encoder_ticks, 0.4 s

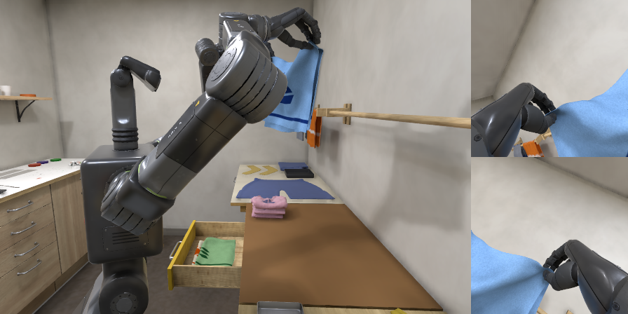R joints 142 33 -83 96 51 -78 65, 478 -112 1553, 85 0 -53, 53 0 85, 0, tips 15 40 123, 21 54 125, 4 53 125, -12 47 121, -27 50 110. L joints 111 21 -36 98 26 -97 37, 479 141 1553, 85 0 -53, -53 0 -85, 0, tips 16 -40 123, 21 -55 125, 4 -55 125, -13 -48 120, -28 -52 109. Torso joints 322. Base. Camera 36 -796 1390, 31 93 -18, 95 -32 -1
3663,2426,1108,3145,2629,1165,2790,0,15,40,123,21,54,125,4,53,125,-12,47,121,-27,50,110,3312,2286,1635,3157,2342,947,2467,0,16,-40,123,21,-55,125,4,-55,125,-13,-48,120,-28,-52,109,322,0,0,2048

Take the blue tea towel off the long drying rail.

3664,2426,1109,3147,2629,1164,2791,0,17,51,119,20,46,122,5,51,123,-12,47,121,-27,51,110,3313,2287,1636,3159,2342,945,2466,0,17,-51,119,20,-46,122,5,-52,123,-13,-48,120,-28,-52,109,322,-4,0,2056
